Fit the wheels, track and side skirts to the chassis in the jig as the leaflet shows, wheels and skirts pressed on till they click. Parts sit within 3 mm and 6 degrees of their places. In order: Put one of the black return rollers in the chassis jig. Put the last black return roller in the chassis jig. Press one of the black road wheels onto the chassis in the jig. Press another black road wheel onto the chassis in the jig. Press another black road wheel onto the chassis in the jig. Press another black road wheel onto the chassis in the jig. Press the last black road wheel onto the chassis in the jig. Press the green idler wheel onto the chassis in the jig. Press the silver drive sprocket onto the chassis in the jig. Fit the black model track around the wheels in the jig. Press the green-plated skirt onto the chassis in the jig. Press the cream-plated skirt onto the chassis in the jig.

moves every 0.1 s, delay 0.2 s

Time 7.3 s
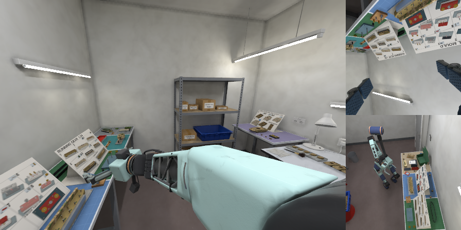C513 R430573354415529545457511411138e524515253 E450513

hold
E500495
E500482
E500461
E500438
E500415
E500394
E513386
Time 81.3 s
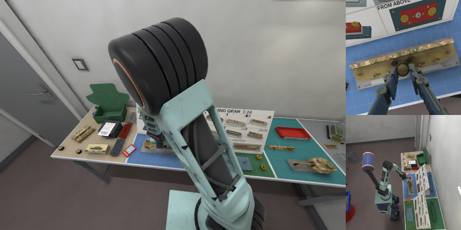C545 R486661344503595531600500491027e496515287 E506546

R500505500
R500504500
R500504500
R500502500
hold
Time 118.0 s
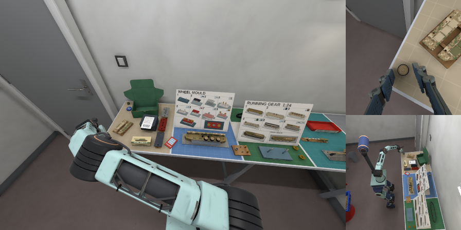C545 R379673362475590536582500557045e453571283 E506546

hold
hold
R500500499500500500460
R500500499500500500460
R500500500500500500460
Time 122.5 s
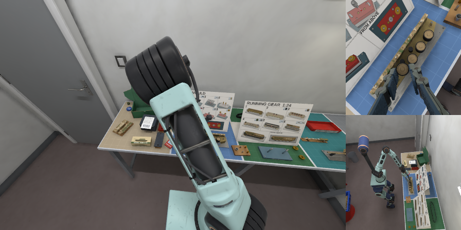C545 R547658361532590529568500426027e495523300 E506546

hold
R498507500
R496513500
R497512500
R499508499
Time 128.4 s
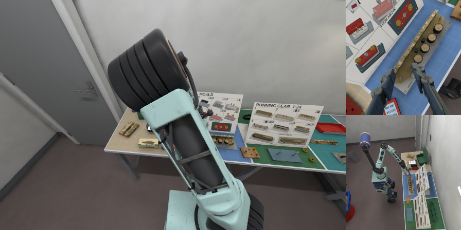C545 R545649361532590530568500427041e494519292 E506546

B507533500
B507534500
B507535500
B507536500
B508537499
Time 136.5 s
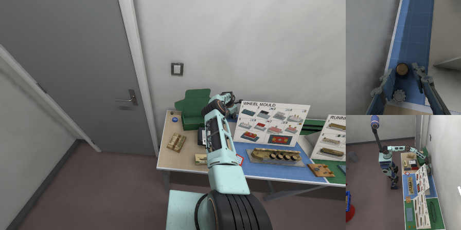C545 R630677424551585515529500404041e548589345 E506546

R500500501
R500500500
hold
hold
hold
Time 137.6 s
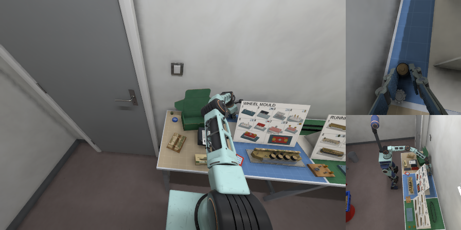C545 R629675424550585515530500404027e547588345 E506546

R479468499500499500500e476475499
R477465498499498501500e478471496
R475462497499497501500e479469495
R475463497499497501500e479469492
R474463495499497501500e479468490
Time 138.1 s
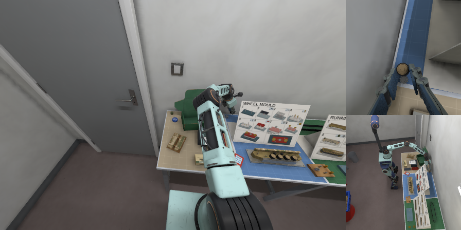C545 R620658423549585517532501405027e535573344 E506546

R474467488499497502500e478468487
R475476474499495501500
R475487460499494500500
R476497450499494500500
R479503445499494500500
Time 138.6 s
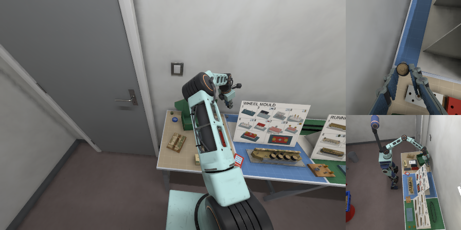C545 R605640416546586520539501408027e522553336 E506546

R481505442499494501500
R483506441499494501500
R490507440499493500500
R500508440499493500500
R514508443499494501500
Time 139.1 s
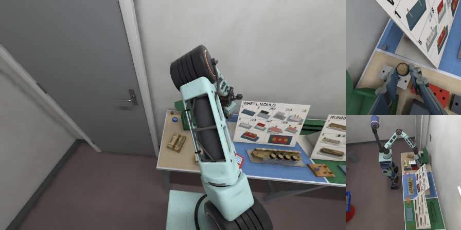C545 R594641386543586526551501414027e514529318 E506546

R525508447499495501500
R533507455499495500500
R536506465500496500500
R539506470500497500500e552494483
R543505471500497500500e546499485
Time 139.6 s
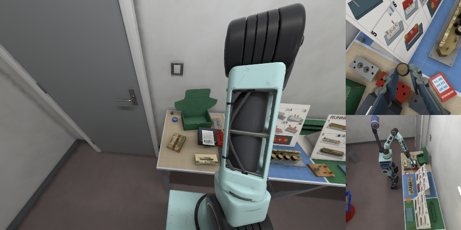C545 R602645357541586531561500421027e538512303 E506546

R544506471500497500500e546501483
R545506470501496500500e546503480
R545507470501496500500e545506477
R541513472e544510480
R536518476500499499500e539514487
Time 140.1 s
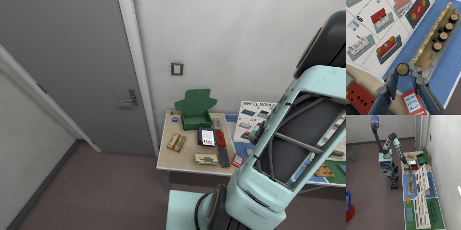C545 R626649341539585535566500425027e565512294 E506546

R526521482500499499500e530516496
R516519487
R508511493
hold
hold
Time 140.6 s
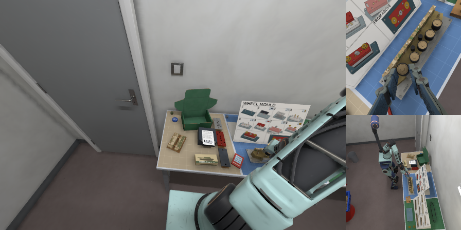C545 R643658330538585536568500427027e584519287 E506546

R501505501
R501511502
R501511502
R500507501
R500505500
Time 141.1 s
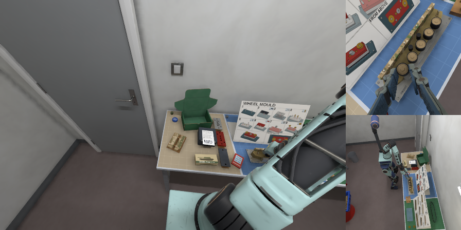C545 R644661330538585536568500427027e586521290 E506546

R500505500
R500505500
R500504500
R500502500
hold
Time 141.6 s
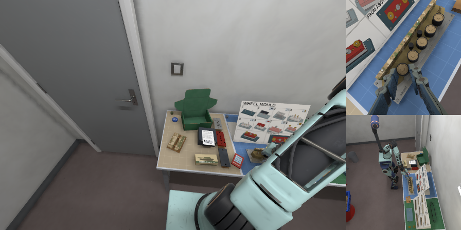C545 R644664330539585536568500427027e588524292 E506546

hold
R500504499
R500507499
R500509500
R500508500
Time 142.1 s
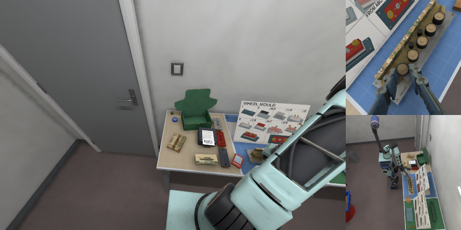C545 R644666330539585536568500427027e588524293 E506546

R500510499
R500511499
hold
hold
R500505499
R500500499
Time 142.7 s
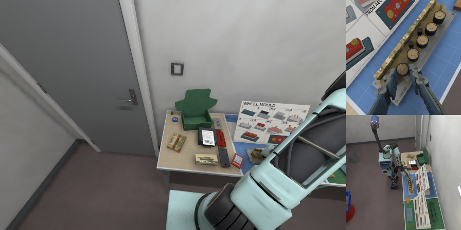C545 R644667331540584537568500427027e590526295 E506546

R500499499
hold
hold
R500499499500500500510
R500499499500500500508
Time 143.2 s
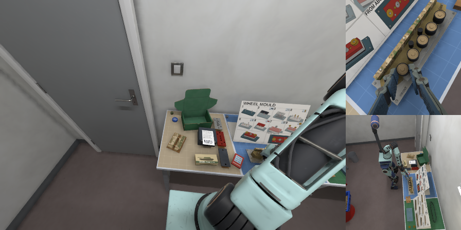C545 R644666330539585536568500427027e589525294 E506546

hold
hold
hold
hold
R500487501
R498475503
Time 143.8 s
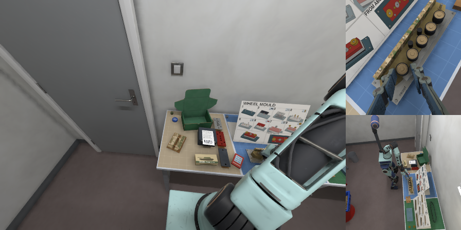C545 R644666330539585536568500427035e589525294 E506546

R492471506498496503503
R487473509495492506500
R486472510494491506500
R474471513495491505500
R459473517496491505500
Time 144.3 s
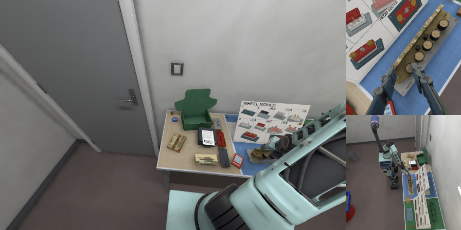C545 R640653333532588534573500432038e585517282 E506546

R447483518497494503500
R442493516499497501500
R447499514
R458500511501500500500
R463500509501500500500
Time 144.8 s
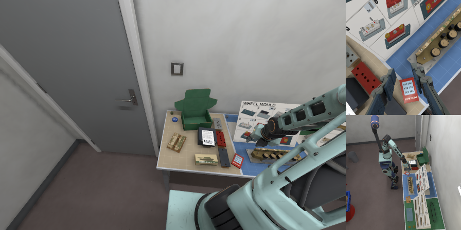C545 R615644341524592532580499440038e573508275 E506546

R465499509
R466499509500499499500
R467500508
R466500509
R466499509501500499500
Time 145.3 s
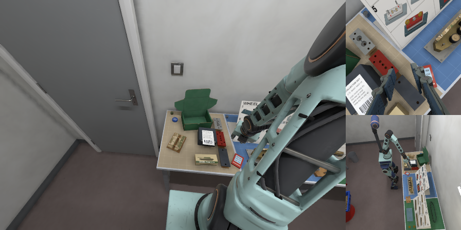C545 R593643346525591534581500441038e550505285 E506546

R465499509
R462499510
R462499510501499499500
R458499511
R453499512
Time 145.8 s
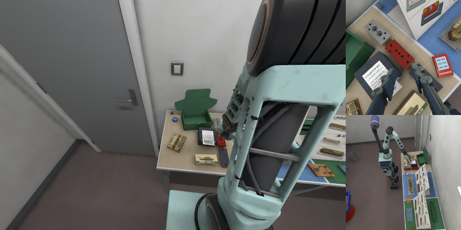C545 R575643350525590535580500441038e536505288 E506546

R448499514501499499500
R444499515
R439499517501499499500e466507493
R440499518501499499500e470508495
R443501521501499500500
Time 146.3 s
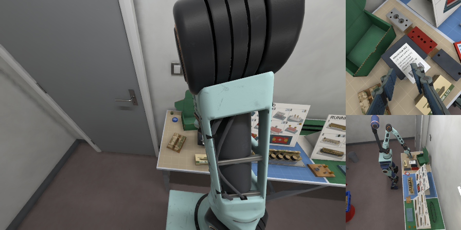C545 R547642357526589536581500441038e514507286 E506546

R444503526502499500500
R447504531502501499500
R450505535502503499500
R453508541502504499500
R459509544502505499500
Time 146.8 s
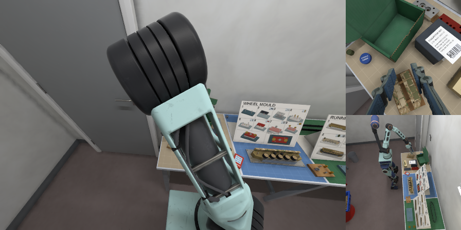C545 R516643371529588538580499440038e497514287 E506546

R464510547502506499500
R467511550502506499500
R469511551502505499500
R470511552503505499500
R476514549503505499500
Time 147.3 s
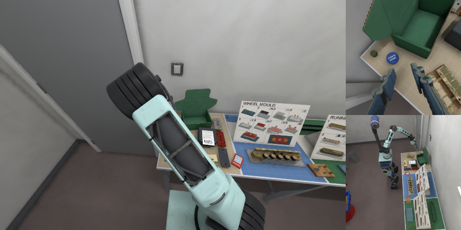C545 R495649397536586536573498431038e483533301 E506546

R484517546503505499500
R496519539503503500500
R505521533502501500500
R512523528502501500500
R516525525
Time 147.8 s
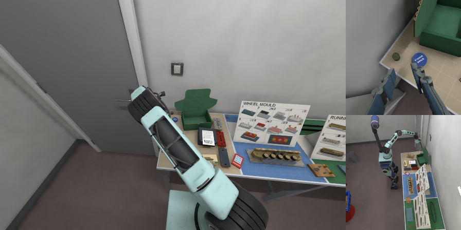C545 R486657421542584535566499425038e480560319 E506546

R516522522502500500500
R513518517501501500500
R507510510
R503503504
R501499501501499500500
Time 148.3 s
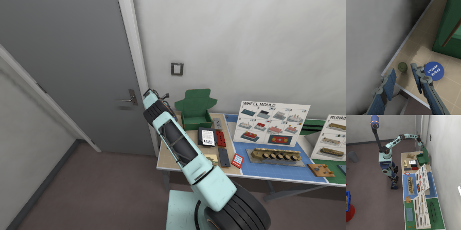C545 R493669432543583535564499423038e487578329 E506546

R500499500
hold
R501500501
R505504505
R510509509
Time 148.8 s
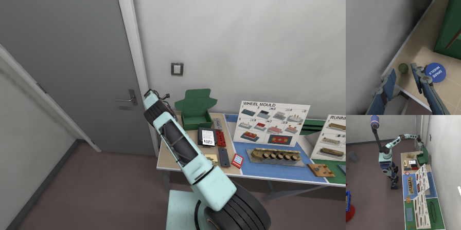C545 R493669433543583536564500423038e488579330 E506546

R508515507
R503518503
R500512501
hold
hold
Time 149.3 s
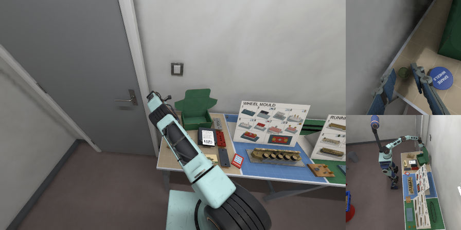C545 R496675435543583535564500423038e491585332 E506546

R500500499500500500462
hold
hold
hold
hold
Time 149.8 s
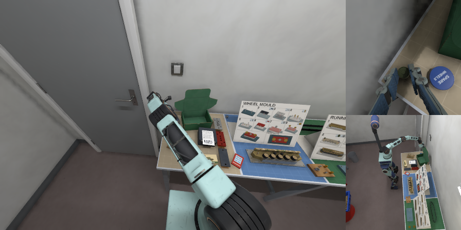C545 R496676435543583536564500423025e491586332 E506546

hold
hold
hold
R497490498
R493479495
R487473489
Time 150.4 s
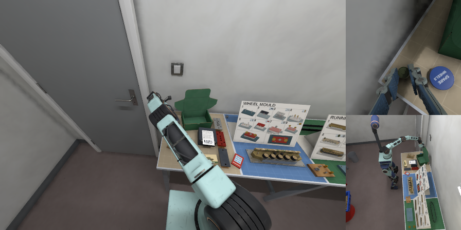C545 R496675435543583536564500423024e491586332 E506546

R484472482500500500500
R480469474499498501500
R480466466498495501500
R489465459497493502500
R502468454495492503500
